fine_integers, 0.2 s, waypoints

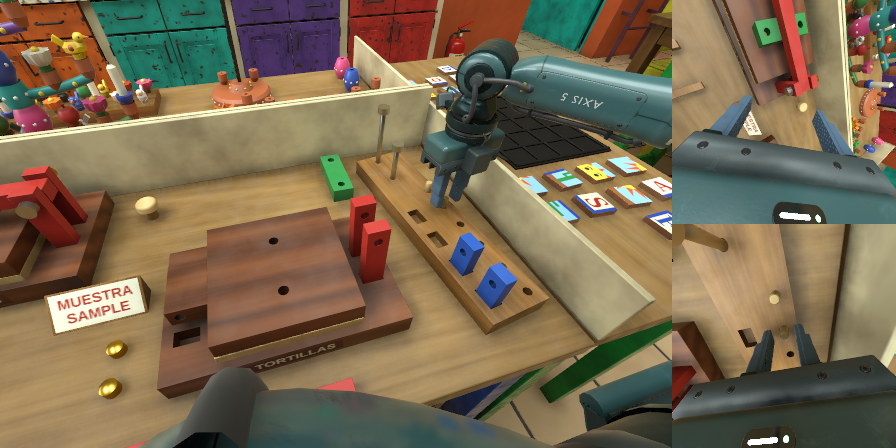R 456 -323 55, 0 0 -100, 13 -99 0, 30. L 454 299 230, 51 9 -86, 77 -50 41, 86. Base. Head -16 46. Camera 107 -23 413, 67 -20 -71, -28 -96 0
45634,-32350,5450,-31339,-2112,39,3006,45410,29872,23008,24560,14543,7441,8583,0,0,0,-2828,7949

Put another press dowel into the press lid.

45536,-32321,4857,-31351,-1975,34,6,45425,29872,23025,24558,14542,7443,8583,-22,17,0,-2824,7948
